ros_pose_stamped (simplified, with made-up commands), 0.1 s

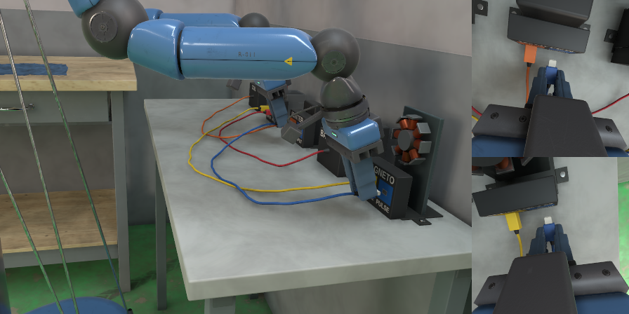R 594 -396 892, 36 0 -93, -1 -100 0, 16. L 596 2 902, 37 0 -93, 0 -100 0, 16. Base. Camera 222 -982 1162, 25 91 -33, 97 -25 4
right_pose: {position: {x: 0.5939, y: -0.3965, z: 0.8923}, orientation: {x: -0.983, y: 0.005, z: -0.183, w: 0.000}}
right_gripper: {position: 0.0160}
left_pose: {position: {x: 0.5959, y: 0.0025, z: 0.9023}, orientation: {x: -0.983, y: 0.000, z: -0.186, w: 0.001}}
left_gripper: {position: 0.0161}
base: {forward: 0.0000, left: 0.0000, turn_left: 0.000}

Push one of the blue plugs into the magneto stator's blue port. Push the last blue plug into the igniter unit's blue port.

right_pose: {position: {x: 0.6012, y: -0.3906, z: 0.8889}, orientation: {x: -0.983, y: 0.005, z: -0.183, w: 0.000}}
right_gripper: {position: 0.0000}
left_pose: {position: {x: 0.6017, y: -0.0082, z: 0.8910}, orientation: {x: -0.982, y: 0.000, z: -0.187, w: -0.001}}
left_gripper: {position: 0.0000}
base: {forward: 0.0001, left: 0.0000, turn_left: 0.000}
